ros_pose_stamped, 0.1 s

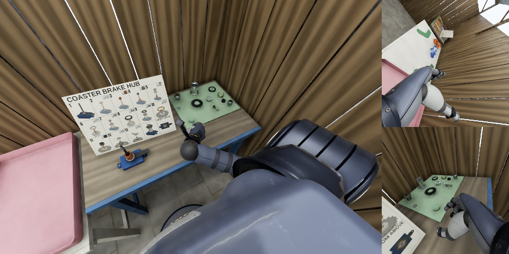R 442 -280 934, 73 -1 -69, -1 -100 0, 30, tips 15 16 124, 15 78 126, 6 44 74, -10 41 65, -22 40 59. L 476 444 1338, 100 1 7, -2 -92 40, 96, tips 15 12 123, 21 -106 124, 4 -106 125, -13 -107 122, -28 -104 102. Base. Head -36 55. Camera 108 -43 1518, 47 -34 -82, -59 -80 0
right_pose: {position: {x: 0.4423, y: -0.2800, z: 0.9337}, orientation: {x: 0.918, y: -0.006, z: 0.397, w: 0.002}}
right_gripper: {position: 0.0301}
right_thumb: {thumb_x: 0.0151, thumb_y: 0.0155, thumb_z: 0.1242}
right_index: {index_x: 0.0153, index_y: 0.0778, index_z: 0.1256}
right_middle: {middle_x: 0.0063, middle_y: 0.0436, middle_z: 0.0743}
right_ring: {ring_x: -0.0097, ring_y: 0.0407, ring_z: 0.0654}
right_little: {little_x: -0.0215, little_y: 0.0395, little_z: 0.0594}
left_pose: {position: {x: 0.4761, y: 0.4436, z: 1.3384}, orientation: {x: 0.667, y: 0.142, z: 0.716, w: 0.147}}
left_gripper: {position: 0.0960}
left_thumb: {thumb_x: 0.0150, thumb_y: 0.0120, thumb_z: 0.1231}
left_index: {index_x: 0.0211, index_y: -0.1057, index_z: 0.1242}
left_middle: {middle_x: 0.0040, middle_y: -0.1062, middle_z: 0.1253}
left_ring: {ring_x: -0.0126, ring_y: -0.1069, ring_z: 0.1215}
left_little: {little_x: -0.0282, little_y: -0.1044, little_z: 0.1022}
base: {forward: 0.0000, left: 0.0000, turn_left: 0.000}
head: {pan: -0.636, tilt: 0.953}

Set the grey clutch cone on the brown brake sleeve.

right_pose: {position: {x: 0.4403, y: -0.3320, z: 0.9335}, orientation: {x: 0.919, y: -0.049, z: 0.390, w: 0.022}}
right_gripper: {position: 0.0303}
right_thumb: {thumb_x: 0.0153, thumb_y: 0.0153, thumb_z: 0.1242}
right_index: {index_x: 0.0153, index_y: 0.0780, index_z: 0.1256}
right_middle: {middle_x: 0.0063, middle_y: 0.0437, middle_z: 0.0741}
right_ring: {ring_x: -0.0097, ring_y: 0.0408, ring_z: 0.0651}
right_little: {little_x: -0.0213, little_y: 0.0395, little_z: 0.0594}
left_pose: {position: {x: 0.4764, y: 0.4436, z: 1.3385}, orientation: {x: 0.667, y: 0.142, z: 0.716, w: 0.147}}
head: {pan: -0.634, tilt: 0.954}
